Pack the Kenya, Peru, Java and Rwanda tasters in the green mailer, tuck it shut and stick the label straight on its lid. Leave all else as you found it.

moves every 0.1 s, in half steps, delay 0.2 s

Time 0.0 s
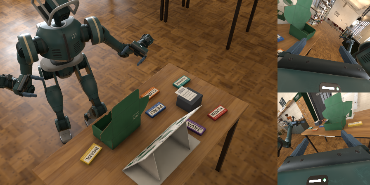C544 R358781552599508487486514402110e311836606 L484773610448506415418468548110e470820693

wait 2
L499498494500502498500
L495494485500504498500
L493492478501508496500
L493488470501510494500e529488474
L490486463502512492500e535482465
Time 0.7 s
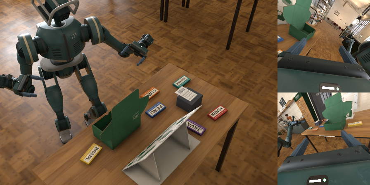C544 R358781553599508487486514402110e311836606 L484772608447507416419468549110e472819692

L487484458503512488500e541476464
L486482454505512487500e547466466
L487482450506512485500e549458464
L489482450508512481500e552450463
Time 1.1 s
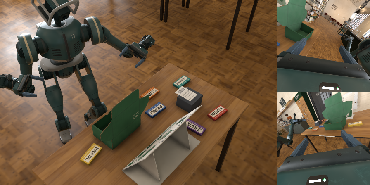C544 R358781553599508487486514402110e311835607 L482770601441510420421472555110e479815686

L492484453511510480500e551444467
L498486456511506478500e548438472
L508488459514502476500e544432479
L516490465514498475500e540426485
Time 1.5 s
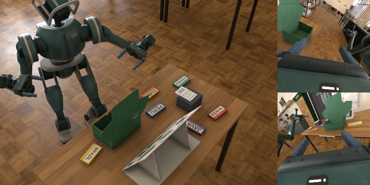C544 R358781552599508487486514402110e311836606 L479765589435525428424479561110e491804678

L527492471514494475500e534426494
L538494478514490476500e529428500
L548494487514488476500e523430507
L554496496513486478500e517434514
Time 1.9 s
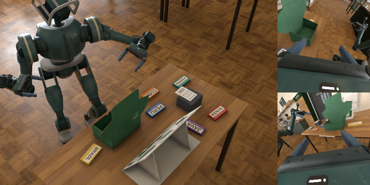C544 R358781552599508487486514402110e311836606 L481763581442543431421487559110e499789674

L559496503513482480500e512440519
L562494508512480484500e507448522
L561494512509482486500e505452524
L558494515507484487500e501464521
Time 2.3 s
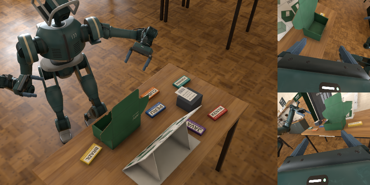C544 R358781553599508487486514402110e311836606 L493762580457559431413495550110e503775676

L551494518506484491500e499474520
L541496518506486493500e499474522
L531498515503490495500e498482516
L522498509503494497500e500488510
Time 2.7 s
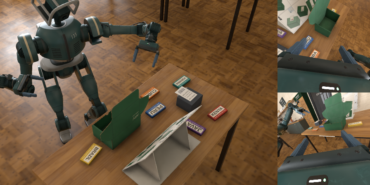C544 R358781553599507487486513402110e311835606 L505760583471566431408500538110e504766681

L513500505e499492504
L503500503500498500500e500498502
Le500500500
hold
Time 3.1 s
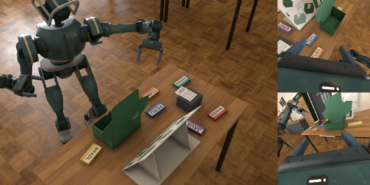C544 R358781552599508487486514402110e311836606 L510760585477569431406502533110e504763683

hold
hold
R504496499498498500500
R510492494498494501500
R517484490496488501500
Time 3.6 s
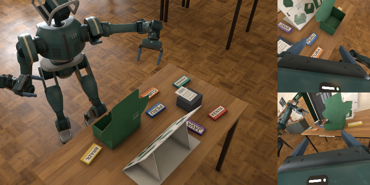C544 R358781553599508487486514402110e311836606 L510760585477568431405502533110e504763684

R525478487491484502500e488486446
R534474487491482504500e484480435
R539470484490478508500e481470422
R542468479489476510500e478460409
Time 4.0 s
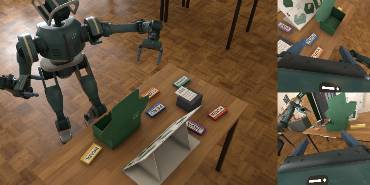C544 R362778551600508495494510401110e309834598 L510760585477568431405502533110e504763684

R542468477489478514500e475448404
R543470473489480520500e471436403
R538474468488484524500e468422406
R532480460490490526500e462412417
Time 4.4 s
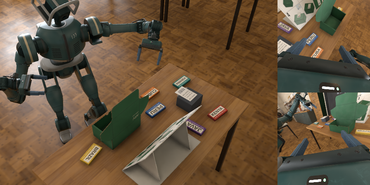C544 R370772547599515509509503400110e305825579 L510760585477568431405502533110e504764684

R521484452491498531500e457404427
R510488441492506533500e454398440
R493492433495512532500e451396456
R477492423495518530500e447398471
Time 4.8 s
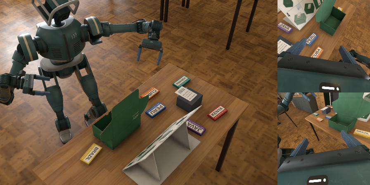C544 R378767539592534518519499402110e297806561 L510760585477568431405502533110e504763684

R461490419496524526500e446402485
R447488418499528522500e447414500
R436488422500530518500e451424509
R430488428499530514500e455436516
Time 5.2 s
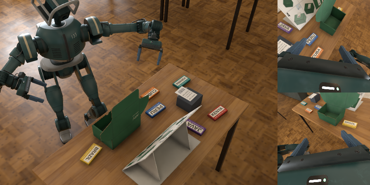C544 R373764522582557505507499400110e286784554 L510760585477568431405502533110e504763684

R426488438499530512500e458444521
R432488449500526508500e464456522
R444490460501520506500e473472520
R459494472501514504500e482482514
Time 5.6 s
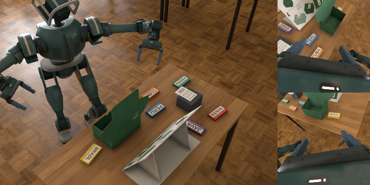C544 R360762508575565490488499401110e276770557 L510760585477568431405502533110e504763684

R475496484500510502500
hold
R498500500
hold
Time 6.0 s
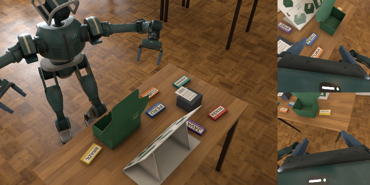C544 R348760500570568480474498404110e272765560 L510760585477568431406502533110e504763684

hold
hold
B500502499
B500505496
B501508492
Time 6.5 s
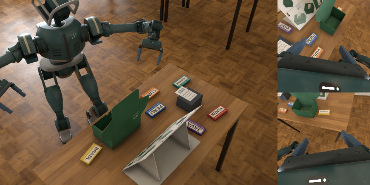C544 R348760500570568479473498404110e272765560 L510760585477568431406502533110e504763684

B501512488
L500500498 B501515485
B501519483
B501522480
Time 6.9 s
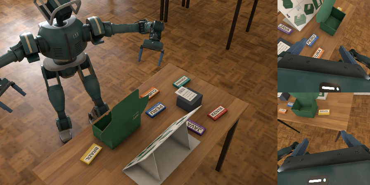C544 R347760502569568477471498404110e273765564 L512760583475568431406502535110e507763682

B502525477
B502527474
B502530472
B503532470
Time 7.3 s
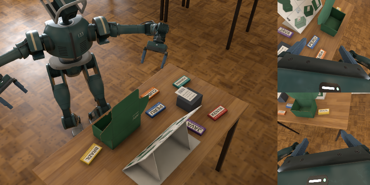C544 R347760508568568473464498407110e276765573 L516760578471568433409502541110e517763677

B503534468
B503535467
R500500500 B503537465
B503538464
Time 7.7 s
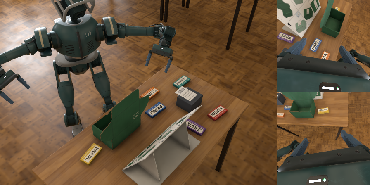C544 R347760516565568467456498410110e282765587 L522760570465568436413502549110e532763669

B503539463
B503539463
B504539464
B504538465
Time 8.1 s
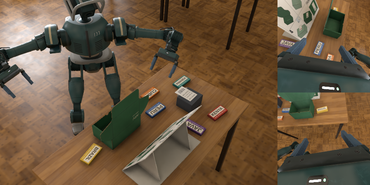C544 R347760526561568460446498416110e291765604 L527760560458568440419502559110e548763658

B503537465
B503536466
B503535467
B503534468
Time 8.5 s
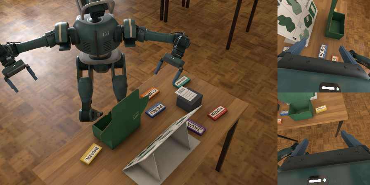C544 R349760534557568454439498421110e302765618 L531760551453568445425502566110e563763645

B502532470
B502530472
B502527475
B502524478
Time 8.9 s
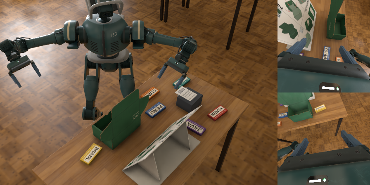C544 R352760542552568449431498427110e312765631 L534760542447568449432502573110e575763632

B501521480
B501517483
B501514486
B501511490
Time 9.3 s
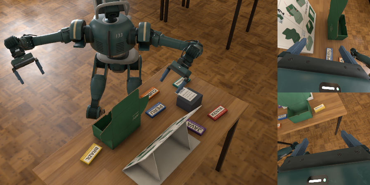C544 R354760548548568445426498432110e321765639 L536760535444568453437502578110e583763622

B500508493
B500504496
hold
hold
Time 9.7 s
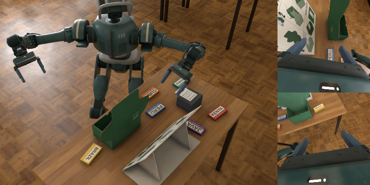C544 R355760551546568444424498435110e325765643 L537760531442568455440502580110e586763617

hold
hold
L520514503505500495474
L544532504511500488500
L569546506514498485500
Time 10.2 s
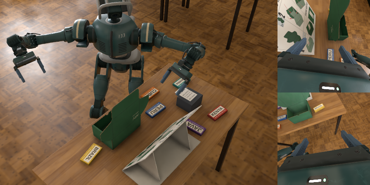C544 R355760551546568444424498435110e325765643 L537760531442568455440502580110e586763616

L582554509514498485500
L592558511511498486500
L595560514511500488500
L597560514511500490500
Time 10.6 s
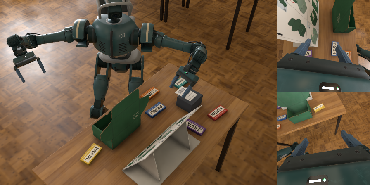C544 R355760551546568444424498435110e325765643 L550769532450577461439500579084e587763619

L595558516509498490500
L595556516507498489500
L595556516506498491500
L594556518508498492500
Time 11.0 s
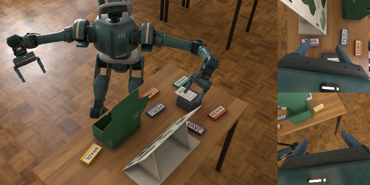C544 R355760551546568444424498435110e325765643 L570782535456583467439499579084e589763623

L596556518508498492500
L594554518506498493500
L592550519504498493500
L584546519504498493500
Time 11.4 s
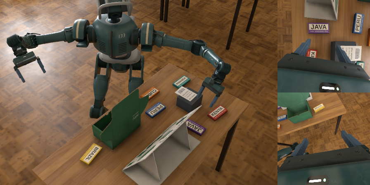C544 R355760551546568444424498435110e325765643 L588793538461587470438499579084e589764624

L574542515504498493500
L559536512503498495500
L545530510
L526516504501500496500
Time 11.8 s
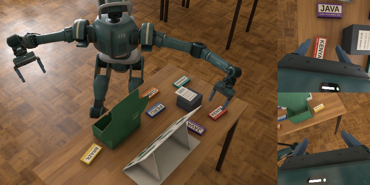C544 R355760551546568444424498435110e325765643 L608804542465589472437499578084e588766620

hold
hold
L500500500
L500504502500498500500
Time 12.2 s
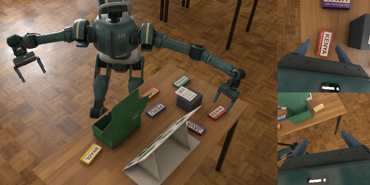C544 R355760551546568444424498435110e325765643 L615809543467591473437500577084e586767616

L491526502
L485548501500498500500
L486558499
L490554498
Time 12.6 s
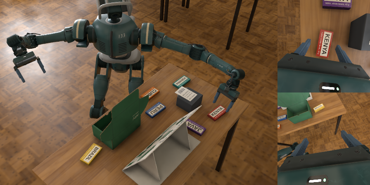C544 R355760551546568444424498435110e325765643 L615811544468591473436500577084e587767618

L491544496
L495532497
L499516498
L500506500
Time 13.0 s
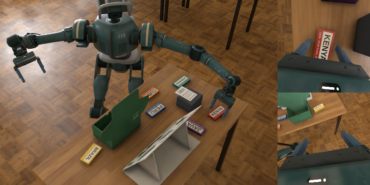C544 R355760551546568444424498435110e325765643 L612823543468591473435500576084e587770620

hold
L500500500500500500460
hold
hold
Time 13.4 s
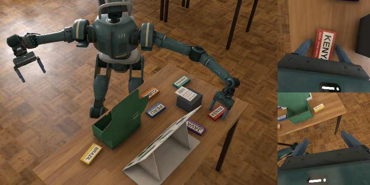C544 R355760551546568444424498435110e325765643 L612825543468591473436500576084e587771619

hold
hold
hold
hold
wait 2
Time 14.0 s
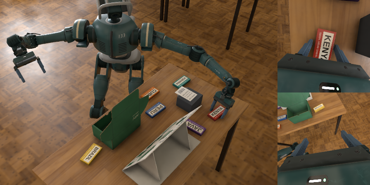C544 R355760551546568444424498435110e325765643 L612825543468591473436500576067e587771619

hold
hold
hold
L500478500
L498452500
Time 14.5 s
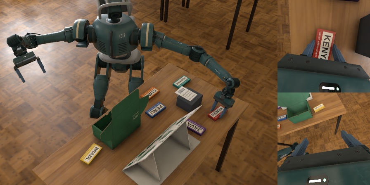C544 R355760551546568444424498435110e325765643 L612825543468591473436500576056e587771619

L491426502
L482410506
L468406513
L451406515500498502500
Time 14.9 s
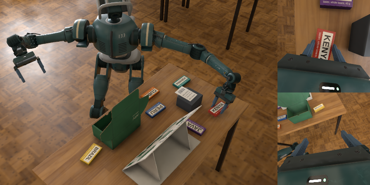C544 R355760551546568444424498435110e325765643 L611813543468591473436500576056e588768621

L434414520
L423422523
L415432523
L411440522501498504500
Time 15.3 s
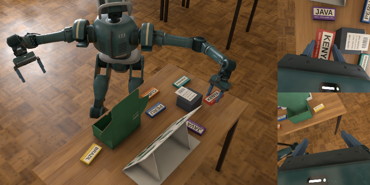C544 R355760551546568444424498435110e325765643 L599793547469591473435500576056e591761630

L405446521501494506500
L399450518502490509500
L398454515502486511500
L396458515502484511500
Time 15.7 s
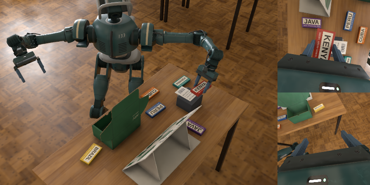C544 R355760551546568444424498435110e325765643 L582782552468591472433499574056e592755638

L393462512502484511500
L391464508502484511500
L390468505500482508500
L390472503500480508500
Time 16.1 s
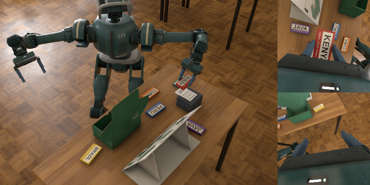C544 R355760551546568444424498435110e325765643 L557772556465589470424493565056e592754639

L389476499500480510500e488530429
Re498498501 L391478493500478510500e480524419
L392482489500476508500
L390484487501474506500
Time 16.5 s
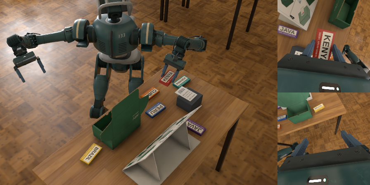C544 R355760551546568444424498435110e325765643 L534766556465587465416488553056e590760628

L390490481498472508500
L393494475498472508500
L397498468499470506500
L398504462499466504500
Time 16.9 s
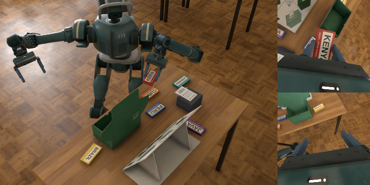C544 R355760551546568444424498435110e325765643 L510763553469585457408484535056e581763606

L402510455498462501500e420470420
Re500502498 L409514448498460501500e419460434
L417520440500458500500e419458444
L426530431500456498500e409468448
